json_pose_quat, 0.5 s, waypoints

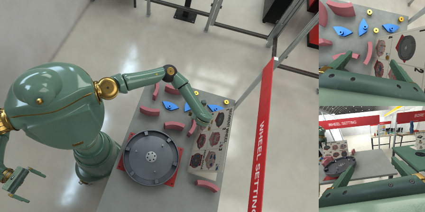R 308 -219 1178, 68 72 -14, 73 -67 13, 110. L 238 710 1098, -31 28 -91, 68 74 0, 110. Base. Camera 601 214 2307, -39 22 -90, 38 92 6
{"right": {"position": [0.308, -0.219, 1.178], "rotation": [0.219, -0.671, -0.345, -0.619], "gripper": 0.110}, "left": {"position": [0.238, 0.710, 1.098], "rotation": [0.199, -0.354, -0.911, -0.077], "gripper": 0.110}, "base": [0.000, 0.000, 0.000]}

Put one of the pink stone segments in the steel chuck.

{"right": {"position": [0.308, -0.220, 1.056]}, "left": {"position": [0.237, 0.710, 0.974], "rotation": [0.202, -0.354, -0.910, -0.077]}}
